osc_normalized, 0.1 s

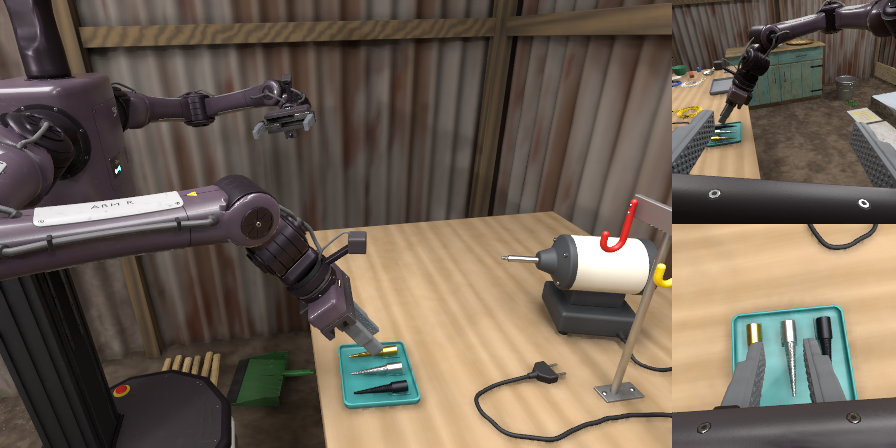R 540 -440 73, 60 -11 -79, -18 -98 0, 30. L 478 50 291, -31 -95 -7, -93 32 -16, 110. Base. Camera 385 -904 485, 20 89 -42, 97 -23 -2

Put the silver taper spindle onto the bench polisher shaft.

[0.023, -0.012, -0.043, 0.000, 0.000, 0.000, 0.45, 0.000, 0.000, 0.000, 0.000, 0.000, 0.000, -1.00, 0.000, 0.000, 0.000]
